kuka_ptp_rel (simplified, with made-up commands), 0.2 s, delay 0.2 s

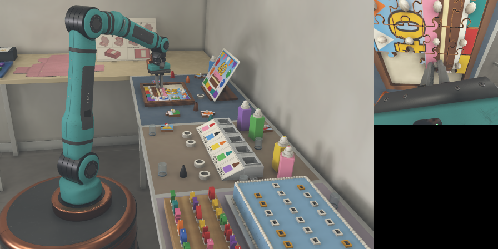R joints -40 6 108 0 66 -56, 537 405 40, 0 0 -100, -99 -11 0, 12. Base. Camera -8 -1494 710, 32 85 -41, 94 -34 2

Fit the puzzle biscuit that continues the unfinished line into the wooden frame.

PTP_REL {A1 -0.05, A2 0.03, A3 -0.02, A4 -0.04, A5 0.04, A6 0.05}
GRIP(27.1)
